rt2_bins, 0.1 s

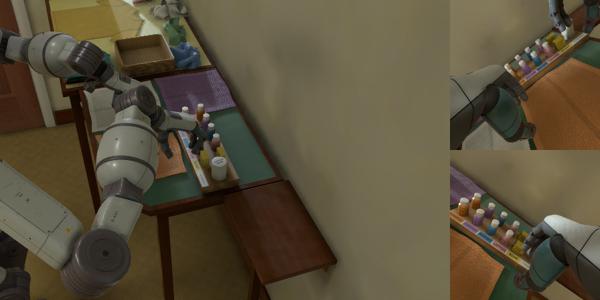R 647 -65 122, 4 0 -100, 100 8 4, 52, tips 21 21 153, 30 94 155, 6 94 154. L 553 170 86, 2 0 -100, -99 13 -2, 52, tips 21 -22 153, 30 -94 154, 6 -94 154. Base. Camera 379 -1128 1134, 26 68 -68, 94 -33 3

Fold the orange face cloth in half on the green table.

0 117 133 126 128 128 132 144 128 128 128 128 128 128 128 128 128 127 128 124 128 128 128 144 128 128 128 128 128 128 128 128 128 128 128 128
